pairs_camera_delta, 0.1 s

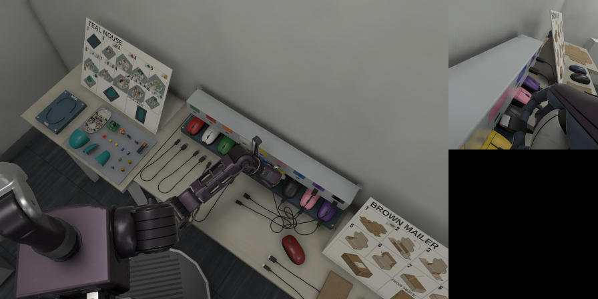R 173 84 1249, 22 10 97, 82 53 -23, 4, tips 15 27 91, 18 50 92, 6 36 54, -8 34 49, -16 30 49. Base. Camera 1293, 2 -43 -90

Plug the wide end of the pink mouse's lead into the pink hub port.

position x=-1 y=+1 z=-1 rotation rx=-1.7 ry=-1.2 rz=+2.7 grip=-4 thumb thumb_x=+1 thumb_y=+12 thumb_z=-6 index index_x=-1 index_y=-11 index_z=-7 middle middle_x=+0 middle_y=+0 middle_z=+0 ring ring_x=+0 ring_y=+0 ring_z=+0 little little_x=+1 little_y=+0 little_z=+0 | base forward=+0 left=+0 turn_left=+0.0
